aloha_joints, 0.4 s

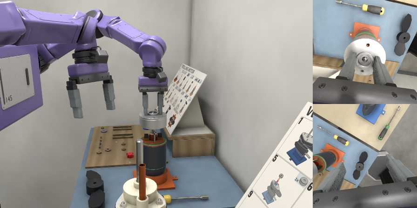R joints 123 46 77 121 -37 -113 -31, 413 -147 335, 13 -11 -98, -63 -77 0, 94. L joints 124 12 50 78 107 85 -57, 559 61 270, 1 0 -100, -98 -18 -1, 40. Torso joints 745. Base. Camera 598 -827 535, -3 97 -26, 100 3 0
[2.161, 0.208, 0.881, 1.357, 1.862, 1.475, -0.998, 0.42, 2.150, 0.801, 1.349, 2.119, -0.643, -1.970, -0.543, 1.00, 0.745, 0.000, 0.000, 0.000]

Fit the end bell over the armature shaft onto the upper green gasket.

[2.113, 0.200, 0.870, 1.363, 1.847, 1.427, -0.963, 0.00, 2.151, 0.801, 1.349, 2.120, -0.643, -1.969, -0.542, 1.00, 0.746, 0.000, 0.000, 0.000]
